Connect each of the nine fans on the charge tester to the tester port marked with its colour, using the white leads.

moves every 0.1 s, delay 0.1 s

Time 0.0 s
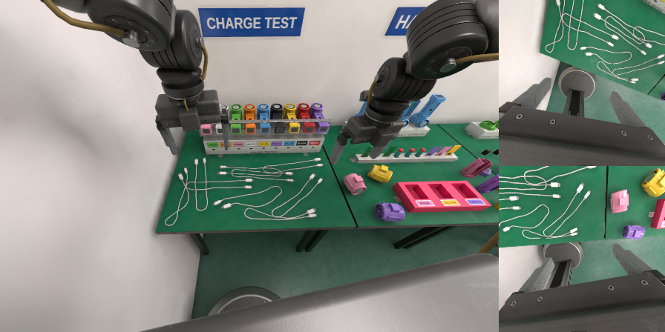C549 R572592336500600500598500519110e620498304 L471574327500600500598500519110e430477282

hold
R500498500 L500498500
R500494500e500494500 L500494500e500494500
R500488500e500487500 L500488500e500487500
R500482499e500481500 L500482499e500481500
R500476499e500478499 L500477499e500478499
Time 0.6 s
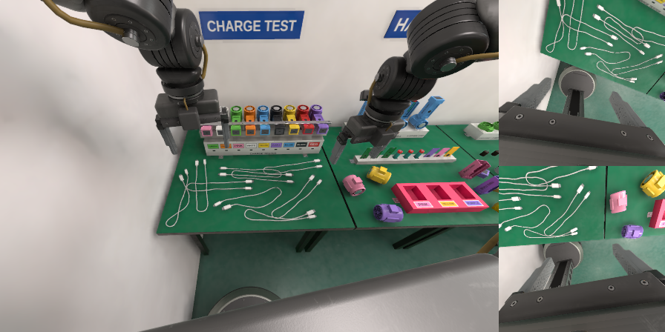C550 R572592336500600500598500519110e619499303 L471574327500600500598500519110e430478282

R500473500e500476498 L500473499e500477498
R500474500e500477498 L500474500e500477498
R500477500e500478499 L500476500e500478499
R499480500e500480501 L499480500e500480501
R499480500e500479501 L500480500e500479501
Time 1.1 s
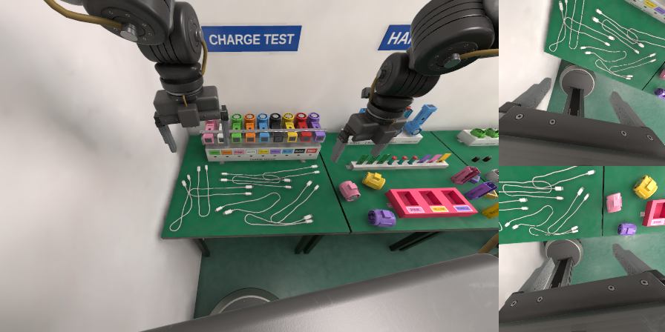C549 R572590336500600500598500519110e620498303 L471572327500600500598500519110e430476281

R500479500e500478500 L500480500e500479501
R500478500e500478500 L500478500e500478500
R500478500e500479500 L500478500e500478500
R500478499e500478500 L500478500e500478500
R500478499e500478500 L499479500e500478500
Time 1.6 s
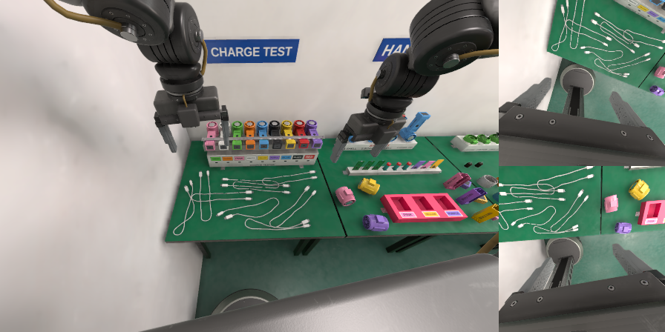C549 R572590336500600500598500519110e619499303 L471572327500600500598500519110e430477281

R500478500e500478500 L499478500e500478500
R500479500e500478500 L500478500e500478500
R500480500e500479501 L500479499e500479501
R500479500e500479501 L500480499e500479501
R500481500e500480502 L500482500e500480502
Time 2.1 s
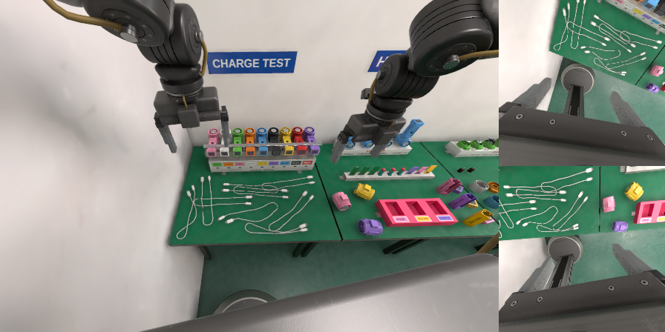C549 R572590336500600500598500519110e620499303 L471573327500600500598500519110e430477281

R500487500e500484503 L500487500e500484503
R500494500 L500494500
hold
hold
L500498500
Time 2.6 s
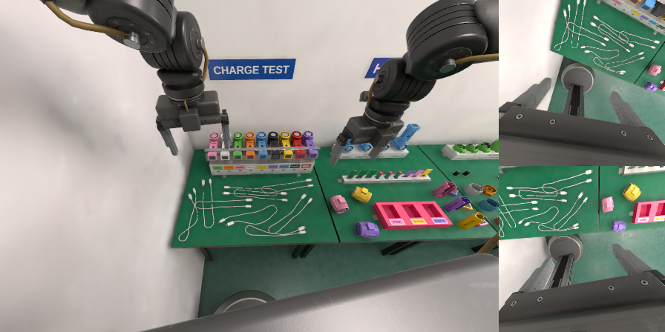C550 R572592336500600500598500519110e620498303 L471574327500600500598500519110e430477282

hold
hold
B500500499
B500500495
B500500488
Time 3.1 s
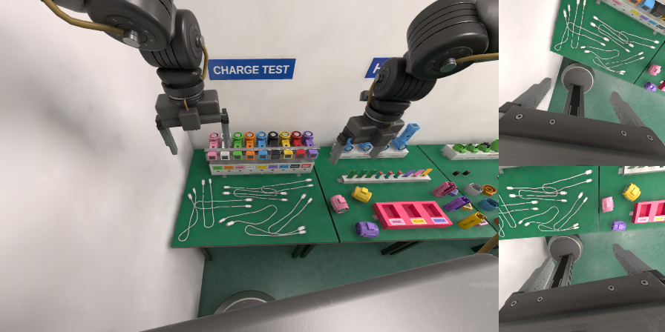C549 R572592336500600500598500519110e620498303 L471574327500600500598500519110e430477282

B500500479
B500500471
B500500464
B500500457
R501499499 L501500500 B500500450
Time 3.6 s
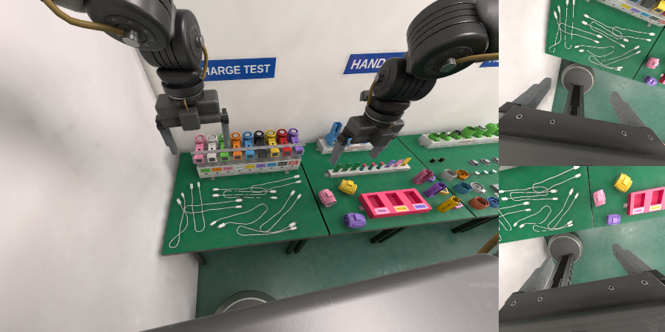C549 R572592336500600500598500519110e618498305 L471574327500600500598500519110e429477281

L501500500 B500500444
R501500499 B500500439
B500500435
B500500430
B500500425
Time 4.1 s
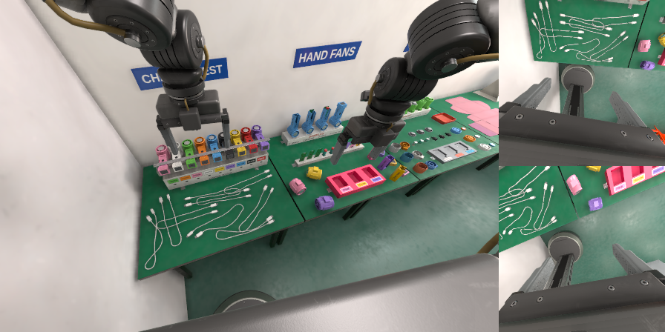C550 R572592336500600500598500519110e620498303 L472574327500600500598500519110e430477282

B500500422
L501499499 B500500420
R500499499 B500500418
B500500418
B500500416
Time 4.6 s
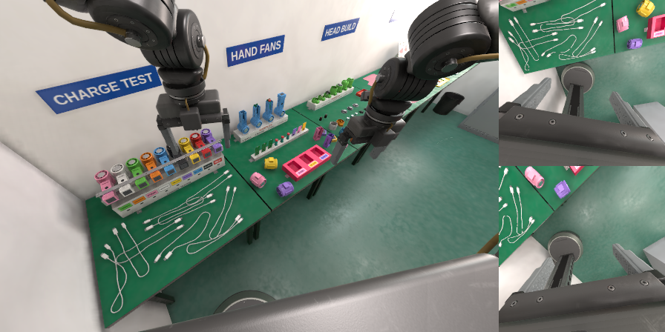C550 R572592336500600500598500519110e617498306 L472574327500600500598500519110e428477279

B500500416
B500500418
B500500421
B500500422
B500500426
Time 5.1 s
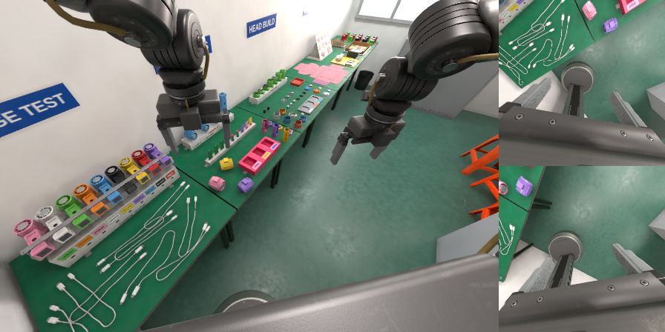C550 R572592336500600500598500519110e620498303 L472574327500600500598500519110e430477282

B500500432
B500500437
L498500500 B500500441
B500500446
B500500454
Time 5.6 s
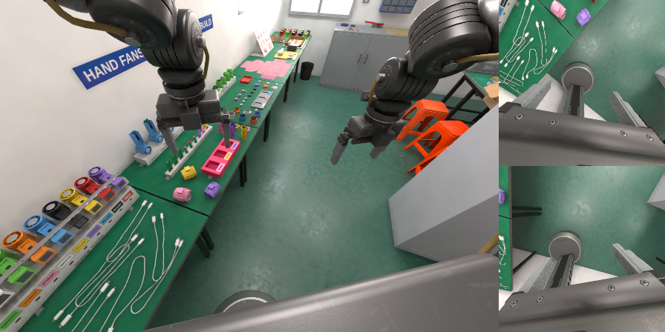C549 R572592336500600500598500519110e618498305 L472574328500600500598500519110e429477280

B500500460
R498500500 B500500468
B500500475
L498500499 B500500483
R498499501 L497500499 B500500491
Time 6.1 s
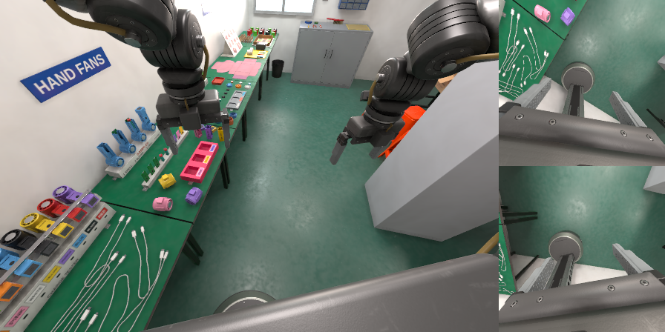C549 R572592336500600500598500519110e619498304 L472574328500600500598500519110e430477281

B502500497
B508500500
B518500500
B528500500
B537500500
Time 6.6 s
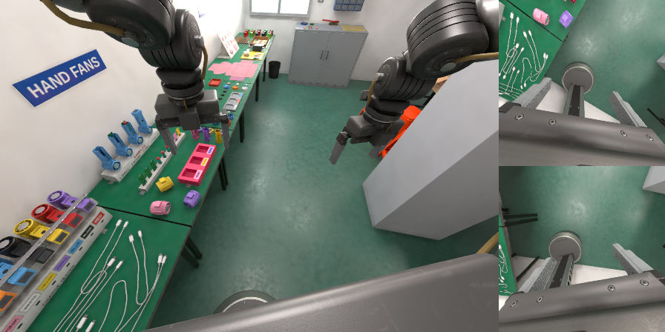C549 R572591337500600501598500519110e620498304 L471573328500600501598500519110e430477282

B545500501
B552500501
B558500500
B562500500
L500500501 B565500500
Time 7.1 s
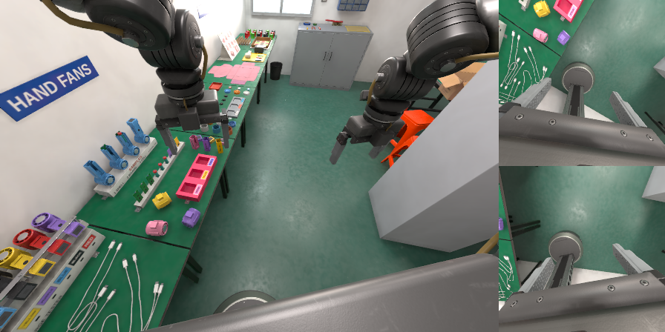C549 R572591337500600500598500519110e620498300 L471574327500600500598500519110e430477279

R500501501 B567500500
B567500500
B565500500
B563500500
B559500500
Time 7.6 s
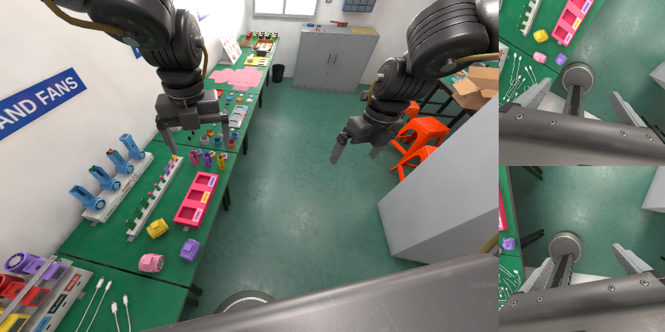C550 R572592336500600500598500519110e619498303 L471574327500600500598500519110e430477281

B552500500
B545500500
B537500500
B528500500
B519500500
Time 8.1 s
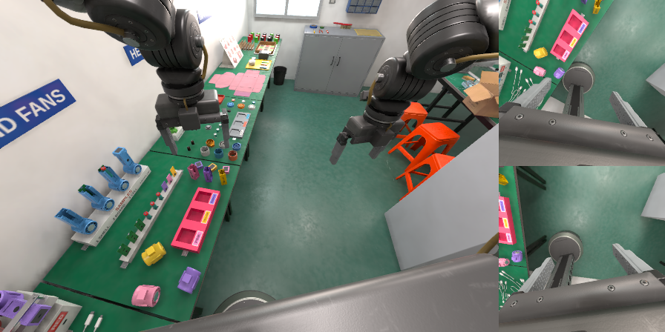C550 R572592336500600500598500519110e620498302 L471574327500600500598500519110e430477281

B510500500
B502500503
B499500509
B499500518
B500500527
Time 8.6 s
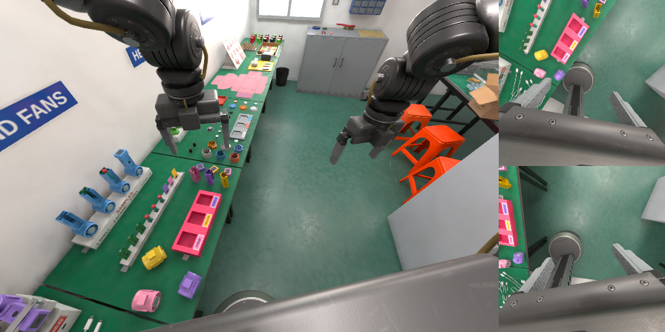C549 R572592336500600500598500519110e619498304 L471574328500600500598500519110e429477283

R497500503 L497501502 B500500536
B501500544
B500500551
B500500557
L499499497 B500500563
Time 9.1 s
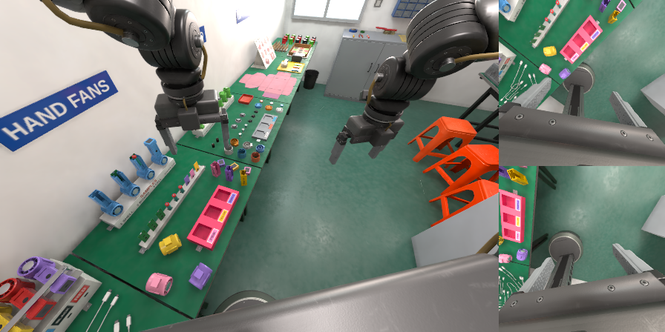C550 R572592336500600500598500519110e619498303 L471574327500600500598500519110e430477281

R499499498 B500500567
R499500500 B500500573
B500500576
R499500501 B500500579
B500500581
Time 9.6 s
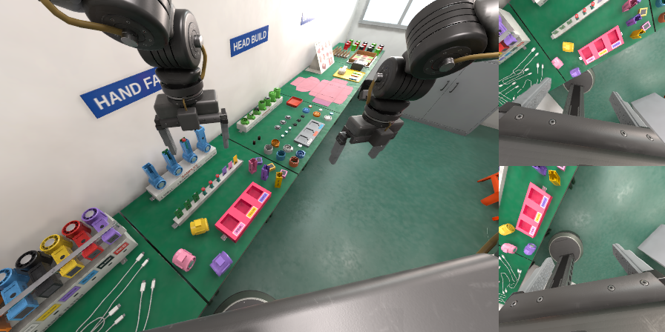C550 R572592336500600500598500519110e622498300 L471574327500600500598500519110e431477284

B500500582
B500500582
B500500582
B500500579
B500500577
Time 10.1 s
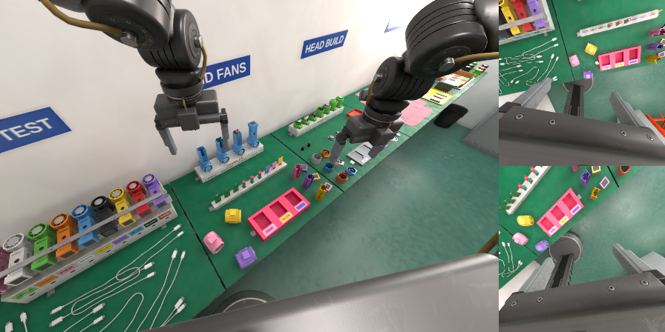C549 R572591337500600500598500519110e622498300 L471574327500600500598500519110e432477284

B500500572
B500500568
B500500563
B500500557
B500500551
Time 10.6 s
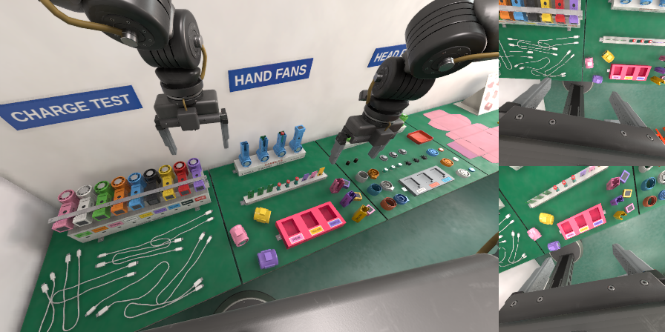C549 R572591337500600500598500519110e621498301 L471574327500600500598500519110e431477283

R501500499 L501500500 B500500543
B500500535
B500500527
B500500519
R501500499 B500500509
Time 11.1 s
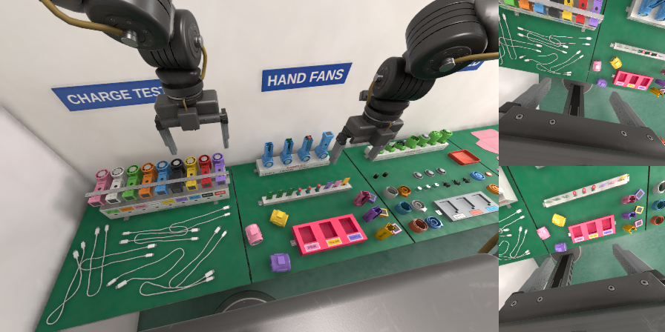C549 R572591336500600500598500519110e620498303 L471574327500600500598500519110e430477282

R502500499 L502500500
hold
hold
hold
hold
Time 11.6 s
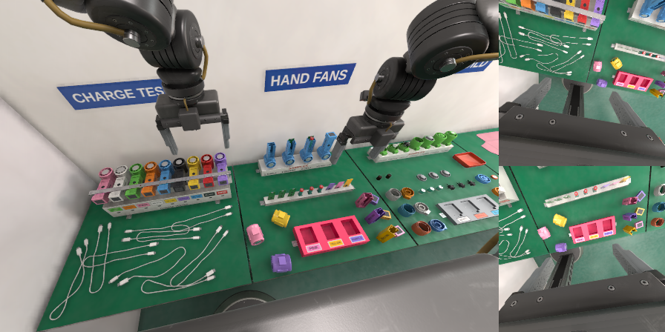C549 R572592336500600500598500519110e619498303 L471574327500600500598500519110e430477282

hold
hold
L501501500500498499500
L503503502499495498500
L504506504499492497500
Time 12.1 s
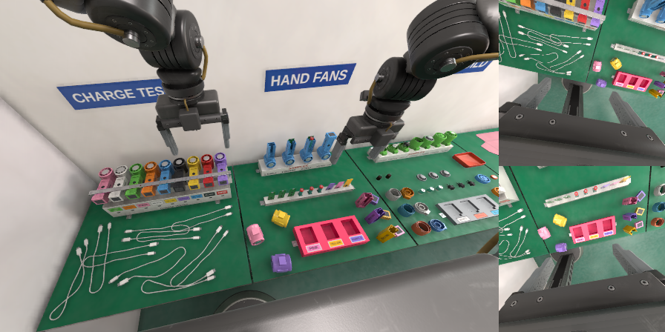C549 R572592336500600500598500519110e619498304 L472575328501600500597499522110e429478283

L504508506499489496500
L505510507498485495500
L507512508497482494500
L508515509496479493500
L509517511495475492500
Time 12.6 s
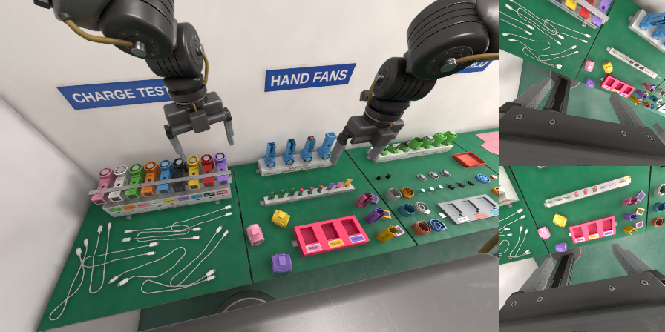C549 R572592336500600500598500519110e620498303 L475579331510599497589493545110e426483288

L509520513493471491500
L509522514491468490500
L507524515490465490500e480533520
L506526515488463491500
L505529515485460491500
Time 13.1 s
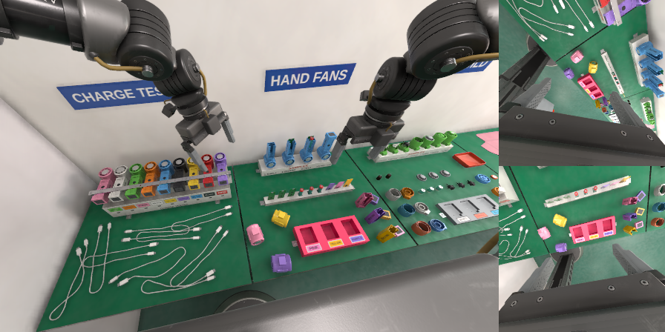C550 R572592336500600500598500519110e620498303 L479591338529596493549491587110e416498298

L503531515483458491500
L500535516481455492500
L497538516479454493500e478549512
L494541515476453493500e480550509
L492544514475452494500e478551505
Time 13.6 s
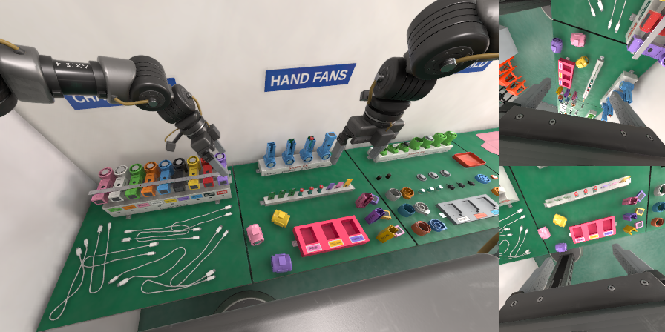C550 R572592336500600500598500519110e620498303 L479609346548588493474522594110e405522307

L488548511473452494500e479555502
L485550509472452495500
L482552506471453496500
L479554502470453497500e481552491
L476555499470454498500e482548487
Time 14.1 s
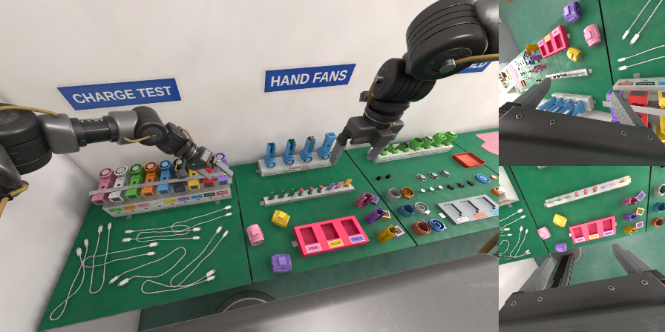C549 R572592336500600500598500519110e620498303 L471638351561579498422561512110e392555306

L474556495471456498500e482547484
L474555491472458498500e485544484
L473554488472460499500
L472552485473462500500
L472550482475464500500
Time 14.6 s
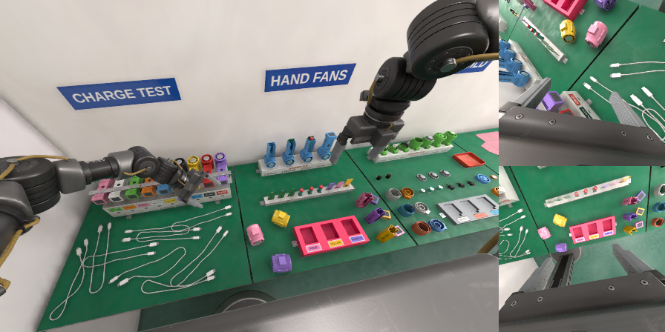C549 R572592336500600500598500519110e620498303 L459663347562578504442550435110e386574300

L473546481477467501500e489529479
L475542480479471501500e492524482
L477538480482474501500e493522483
L479533481484477502500
L482527483487480502500
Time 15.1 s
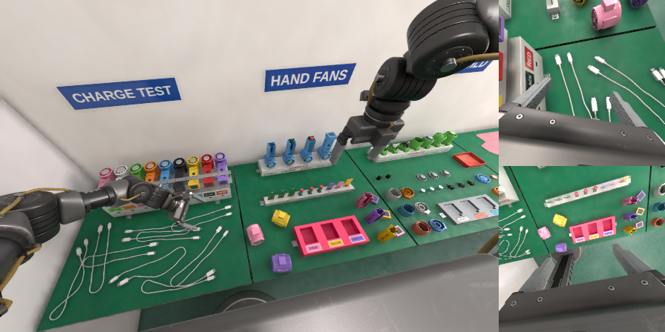C549 R572592336500600500598500519110e620498303 L445686337559581507489516402110e381590289

L485522485489484501500
L488516488492488501500
L493510492495492501500
L496506495497496500500
hold
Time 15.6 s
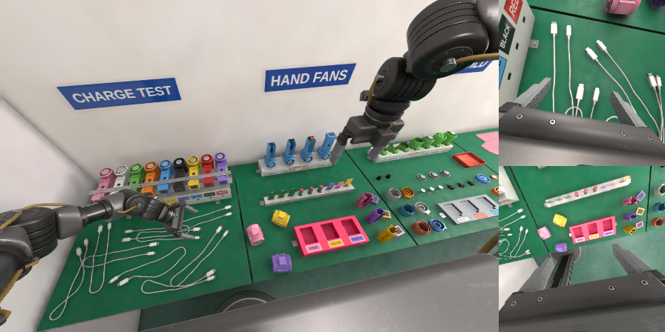C549 R572592336500600500598500519110e620498303 L439695331556583507512500401110e379597283

hold
L500500500500500501460
L500500500500499501460
L500500499500500500460
L500500499500500500460
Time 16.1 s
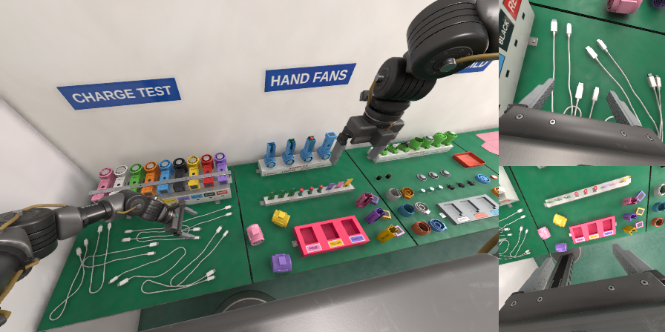C549 R572592336500600500598500519110e620498303 L439696331555583507513500401091e379597283

L499500500500500500460
L500500500500500500460
L500505500500500500467
L500511499
L499516499
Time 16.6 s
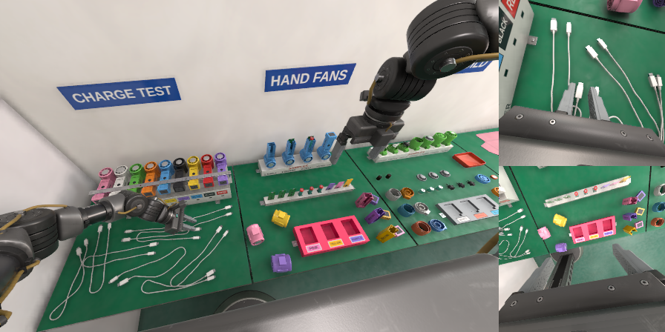C549 R572592336500600500598500519110e620498303 L439697330555583507513500401021e379597283

L499517500
L499516500500499501500
L500513499
L500509500
L500505500
